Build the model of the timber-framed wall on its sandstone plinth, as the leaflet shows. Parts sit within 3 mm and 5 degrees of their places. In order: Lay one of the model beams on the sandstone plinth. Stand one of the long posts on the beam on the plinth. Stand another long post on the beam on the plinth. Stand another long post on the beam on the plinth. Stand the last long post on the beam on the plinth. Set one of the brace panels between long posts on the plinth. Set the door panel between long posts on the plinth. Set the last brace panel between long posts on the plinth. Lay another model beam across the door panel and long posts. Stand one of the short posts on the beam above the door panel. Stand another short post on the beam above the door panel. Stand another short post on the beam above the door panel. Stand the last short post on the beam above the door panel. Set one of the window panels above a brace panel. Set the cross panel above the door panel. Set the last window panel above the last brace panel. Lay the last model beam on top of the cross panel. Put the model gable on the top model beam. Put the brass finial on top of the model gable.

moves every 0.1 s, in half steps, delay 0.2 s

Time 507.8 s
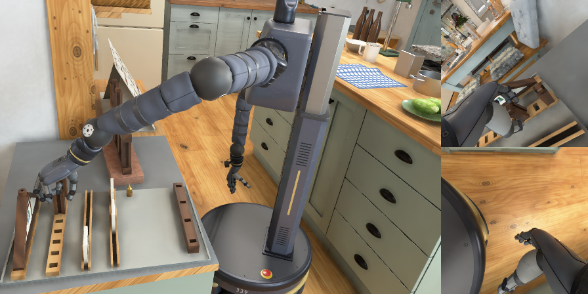C529 R558783656559574469440567544096t515488623i521606624m504606625r487607622l472604602e549652669 L411663453500600500597500526029t515476624i524431625m506432625r490460566l479461559e501570451

L502502501t501481494i499508497m499508496r500500497l500500497
Lt502477492i499511496m499511495
L499500502t502479493i499511497r500500497l501500497
Lt502478493i498512497m500512496r500500497
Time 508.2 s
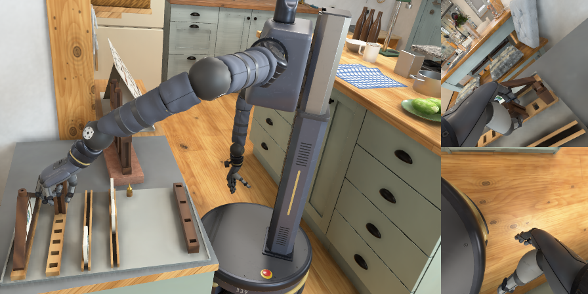C529 R558783656559574469440567544096t515488623i521606624m504606625r487607622l472604602e549652669 L411664453500600500597500526021t515471623i524434625m506435625r490460564l479461558e500570451

L500496500l501499498
L500480500r500500497l500500498
L501460503l500500498
L505436515500498500500r500499497l500500498
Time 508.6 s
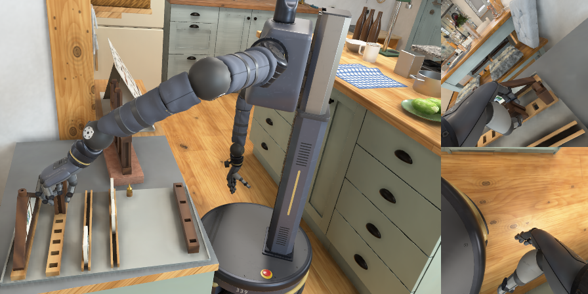C529 R558783656559574469440567544096t515488623i521606624m504606625r487607622l472604602e549652669 L411663453500600500597500526020t515471624i523435625m507435625r490460560l479460554e501570451

L511420528
L518418549500498500500
L525426569500498500500r499499499l500499499
L529436583498496499500
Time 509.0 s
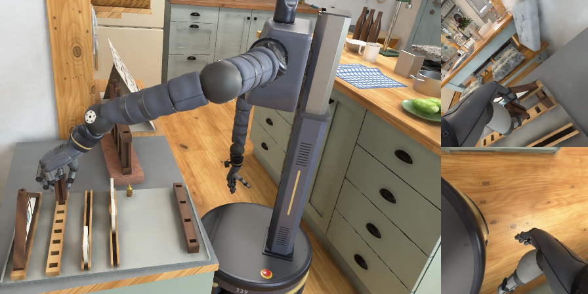C529 R558783656559574469440567544096t515488623i521606624m504606625r487607622l472604602e549652669 L412652456500600500596500527020t515471624i523435625m507436625r490459557l479460552e508571447

L531442588498496499500
L530444590501496498500i499511497r500498499l500499499
L532446591501496498500
L532446591500496500500
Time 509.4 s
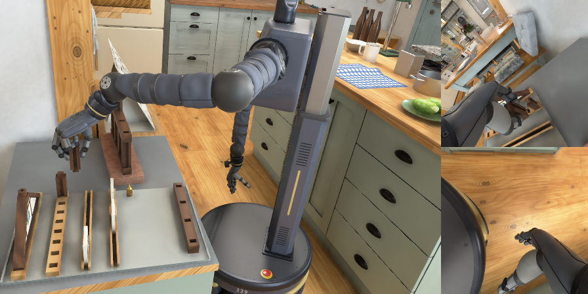C529 R558783656559574469440567544096t515488623i521606624m504606625r487607622l472604602e549652669 L418637473499600499596501529020t515471624i523435625m507436625r490459557l478459551e513573445

L532448591500496500500
L532448591501496498500
L532448593501496498500e465432536
L531454595500496500500e463432542
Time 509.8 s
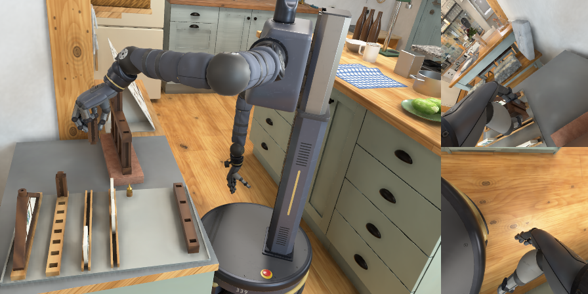C529 R558783656559574469440567544096t515488623i521606624m504606625r487607622l472604602e549652669 L424626492499600499595501532020t515471624i524435625m507435625r490457556l478458551e509563448

L533464595500496500500e460432551
L532482591
L528502579501498498500
L518520554501498498500
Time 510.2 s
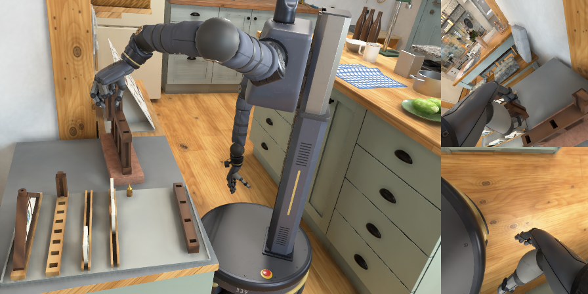C529 R558783656559574469440567544096t515488623i521606624m504606625r487607622l472604602e549652669 L431616512499600499594501535020t515471624i524435625m507435625r490457556l478458551e501548457

L509528527t503478493m499512495
L503526510
L502518501
L500510500
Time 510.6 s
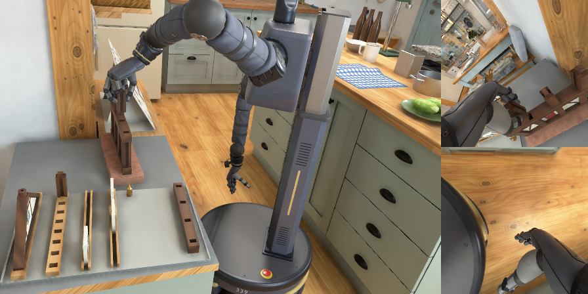C529 R558783656559574469440567544096t515488623i521606624m504606625r487607622l472604602e549652669 L436619524500600498593501537020t515471624i524435625m507435625r490457556l478458551e494542466

hold
hold
hold
hold
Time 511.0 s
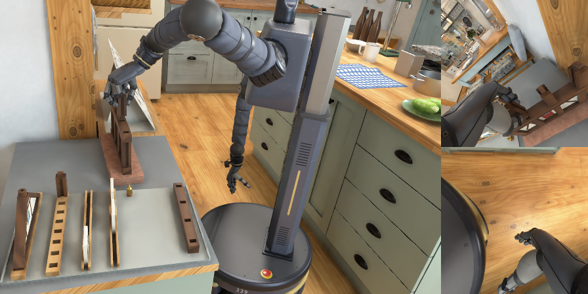C529 R558783656559574469440567544096t515488623i521606624m504606625r487607622l472604602e549652669 L436622525500600499593501536020t515471624i524435625m507436625r490457556l478458551e492542467

L501500498500502500500
L501504498501506503500
L501508498501508503500
L503510499500504500500
L502510501
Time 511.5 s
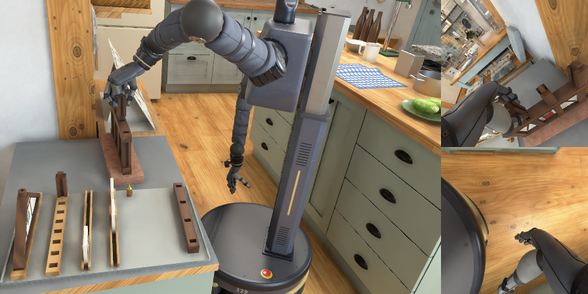C529 R558783656559574469440567544096t515488623i521606624m504606625r487607622l472604602e549652669 L436622524499600499594501534020t515471624i524435625m507436625r490457556l478458551e493543466

L500510500
L498510499
L498510499
L497510501
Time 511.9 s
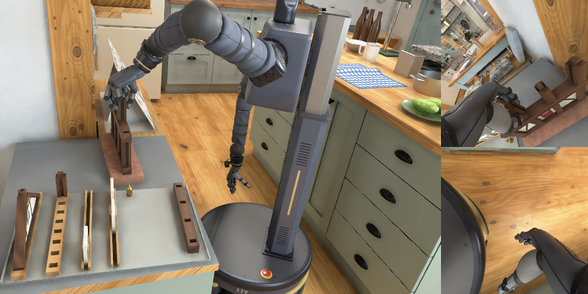C529 R558783656559574469440567544096t515488623i521606624m504606625r487607622l472604602e549652669 L436624524499600499594501533020t515471624i524435625m507436625r490457556l478458551e493544466

L499512502
L500510500
hold
hold
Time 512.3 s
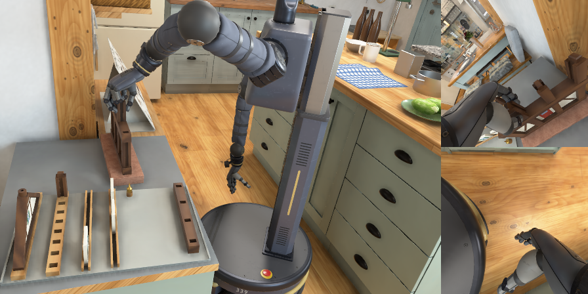C529 R558783656559574469440567544096t515488623i521606624m504606625r487607622l472604602e549652669 L436626524499600499594501533020t515471624i524435625m507436625r490457556l478458551e491544466

hold
L500504500t502489497i499505499m499506498
L500502500t501500500i500501500m500501500
Lt500501500i500499500m500499500
Lt500502500i500497500m500497500
Lt500503500i500496500m500496500
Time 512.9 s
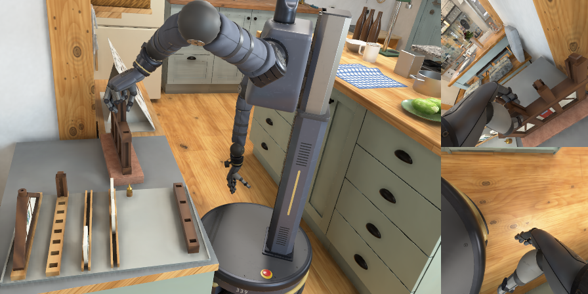C529 R558783656559574469440567544096t515488623i521606624m504606625r487607622l472604602e549652669 L436626524499600499594501533023t515473624i524435625m506435625r490457556l478458551e492545466

Lt500506500i500493500m500493500r500501502l500501501
Li500495500r500503503l501503503
Lr500501505l500501504
L500496500r500501503l500501503
